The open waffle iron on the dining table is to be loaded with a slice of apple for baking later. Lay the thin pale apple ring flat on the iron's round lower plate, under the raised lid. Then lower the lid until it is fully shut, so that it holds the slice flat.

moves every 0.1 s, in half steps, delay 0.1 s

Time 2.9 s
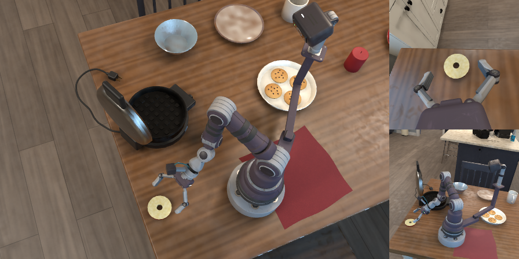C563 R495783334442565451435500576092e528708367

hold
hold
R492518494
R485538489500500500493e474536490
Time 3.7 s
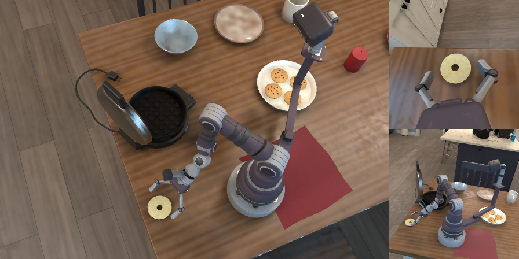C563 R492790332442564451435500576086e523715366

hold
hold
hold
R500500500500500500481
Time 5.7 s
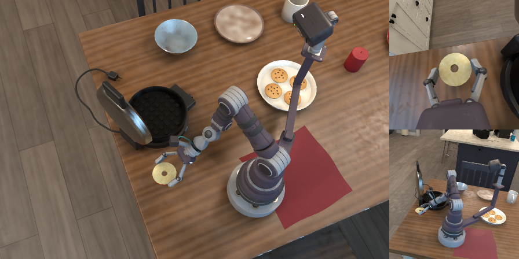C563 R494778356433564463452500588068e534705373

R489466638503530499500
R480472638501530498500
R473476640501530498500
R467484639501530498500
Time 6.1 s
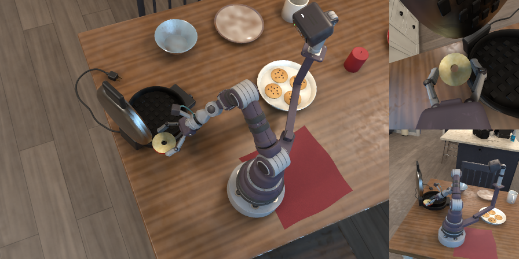C563 R493772378428564475467500595068e541702376

R464494635502530501500
R465506618502528501500
R471516597500524500500
R481514562500516500500
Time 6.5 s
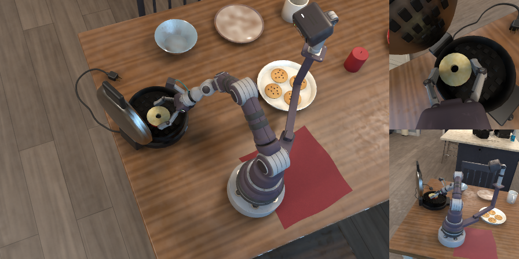C563 R488772399425565487482500598068e542708381

R489510533
hold
hold
R499500502
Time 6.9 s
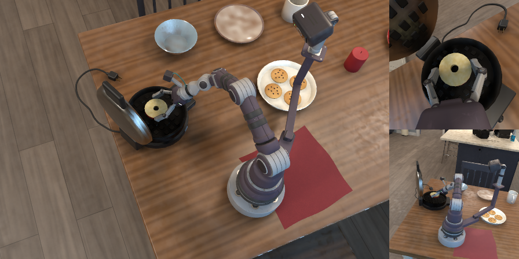C563 R486773405425565490488500599068e542712384

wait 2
R498518499
R496534500
R496544500
R497544501
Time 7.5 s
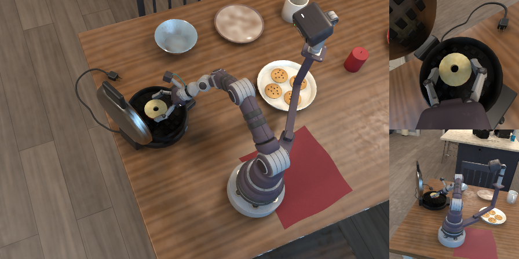C563 R486775405425565490488500599068e541714385

R500534500
R500524500500500500513
hold
hold
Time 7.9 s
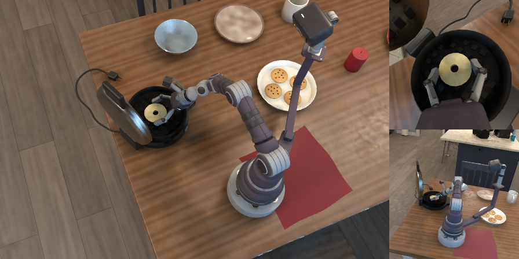C563 R485781405424565490488500599068e541719386

hold
hold
hold
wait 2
R500478496
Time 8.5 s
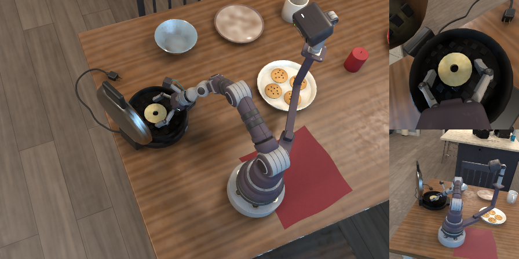C563 R485782405424565490488500599081e541719386

R501452489503498499460
R499418478504496500460
R501392465504494500460
R503376455505494498460e514404436
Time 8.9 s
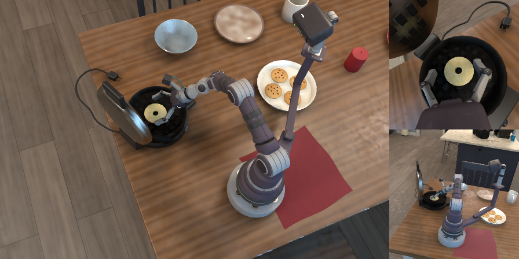C563 R485774403425565491486499599075e541713384

R505370450507494499460
R509370447509496500460
R512370444509496500460
R512372440511498501460
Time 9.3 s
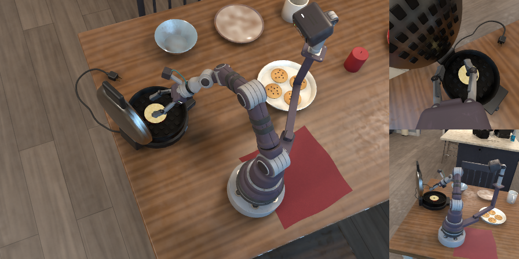C563 R486753395425566491484494599040e544698373

R509374433511498501465
R502380424513498501500
R493386415512496503500
R476400408513496506500
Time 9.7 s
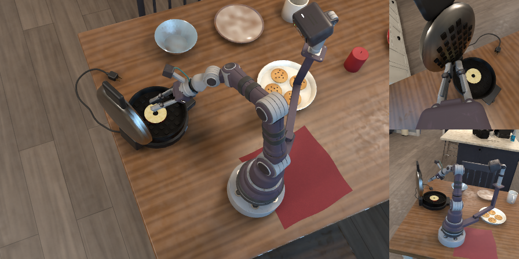C563 R487732384426567495483488598003e553688359

R456412403511496509500
R431430405508496512500
R409446414507496514500
R388464438504500515500
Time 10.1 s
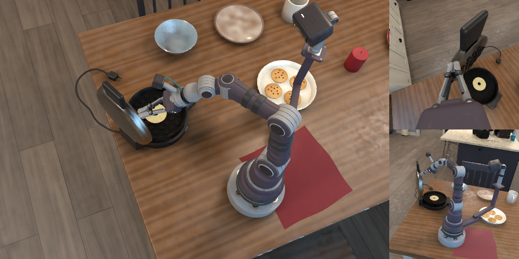C563 R479719369423563498481481596000e558685350

R377476461503506517500
R384484489501510516500
R403490506502510514500
R435494512
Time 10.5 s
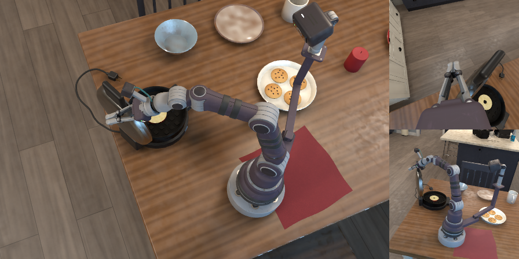C563 R461714363418557501486478596000e548688352

R465498510
hold
hold
hold
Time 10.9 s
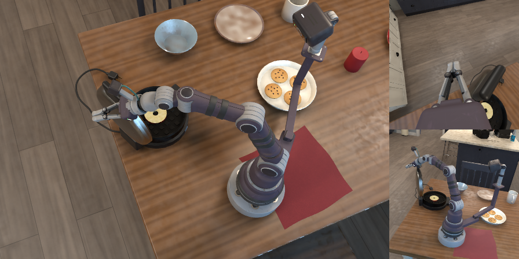C563 R455714365416555503488477597000e541691354

hold
R510500516501502498500
R521498532501504498500
R537496550502506496500
R548494564500508496500
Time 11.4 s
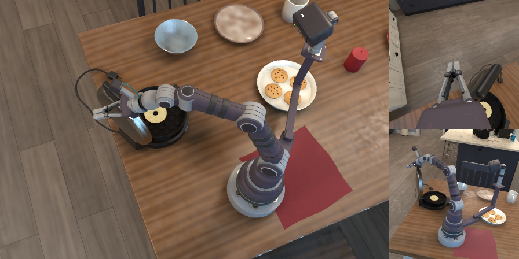C563 R456714367417555504489476597000e542691355

R562496581500510496500
R574500598498512495500
R581508606499514493500
R584516609497514492500
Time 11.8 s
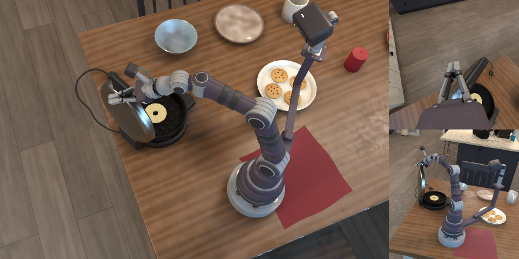C563 R465713378418557508493477597000e547689356

R585526607497514492500
R588534606494514493500
R588546600494514493500
R587556593494514493500
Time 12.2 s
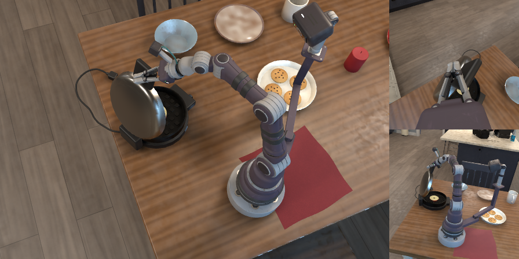C563 R479716395421560514500478598000e552688360

R583566587494514493500
R581576583494512493500
R575586576494512495500
R569594571494510495500
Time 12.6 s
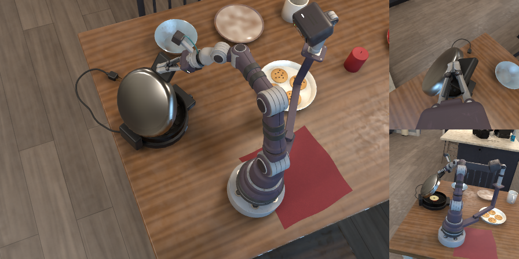C563 R492726410424563517507481598000e554690365

R561604563494510495500
R554612555496510494500
R545620547496510494500
R537622539497508492500
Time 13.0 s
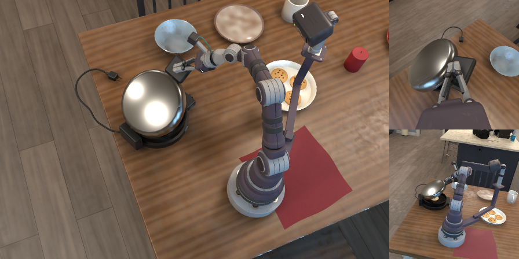C563 R503742421427566519512485598000e555695374

R528614530497506492500
R519600520
R514578513498504495500
R510558507
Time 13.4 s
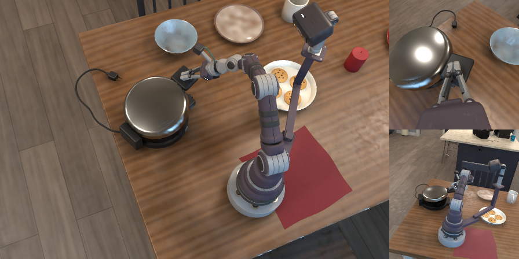C563 R508761426430568521515486598000e554703382

R507538503
R504522502
R500512500e490506502
hold
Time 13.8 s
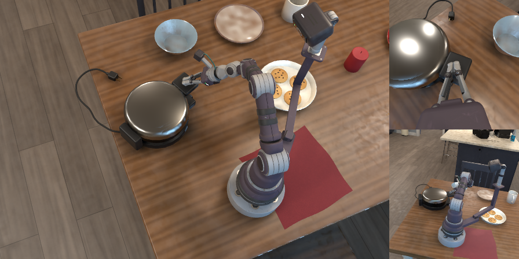C563 R509769427431570521516486598000e553707385

hold
hold
hold
hold
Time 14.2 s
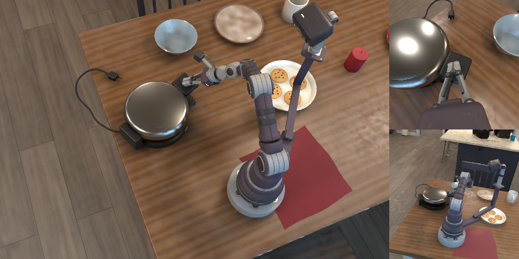C563 R509769427431570521516486598000e552707385

R503478499500500500540
R508450497500500500540
R523414493500500500540
R538392489500500500540
R546384486500500500540
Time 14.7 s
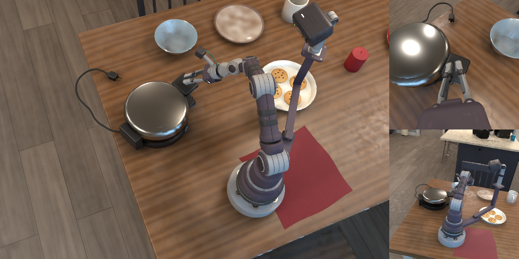C563 R511763427431570521516486598010e553703383

R547390484500500500540
R534422489500500500540
R519458493500500500540
R506484496500500500540
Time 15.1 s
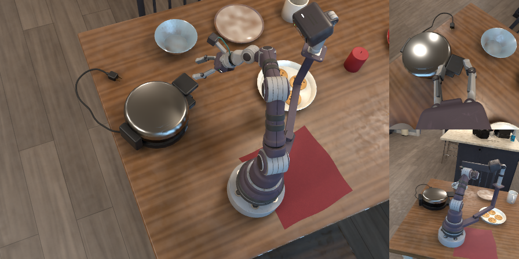C563 R518746425432570522516486598045e559695375

R503496499500500500538
hold
hold
hold
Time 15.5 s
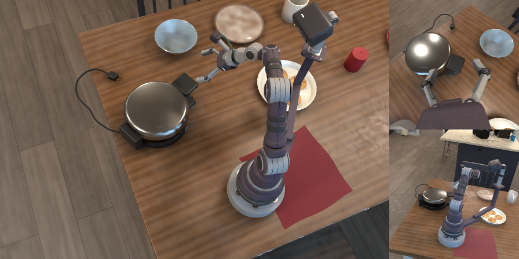C563 R519744424432570522516486598080e559694374

hold
hold
hold
hold
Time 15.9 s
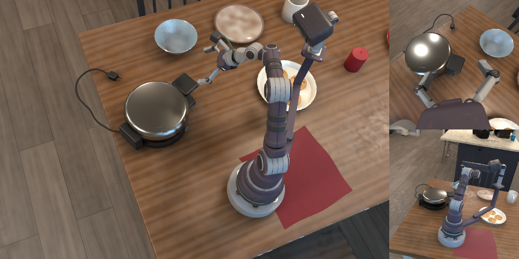C563 R519744424432570522516486598092e559694374

hold
hold
hold
hold
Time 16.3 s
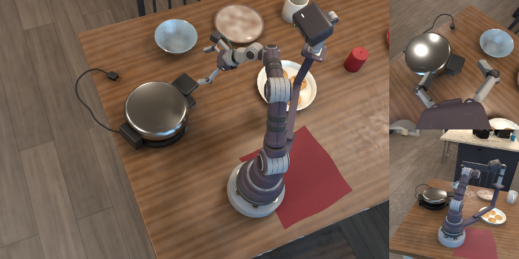C563 R519744424432570522516486598092e559694374

hold
hold
hold
hold
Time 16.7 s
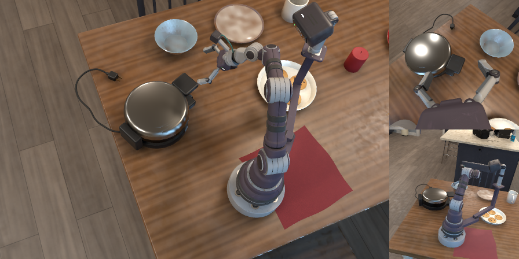C563 R519744424432570522516486598092e559694374

done
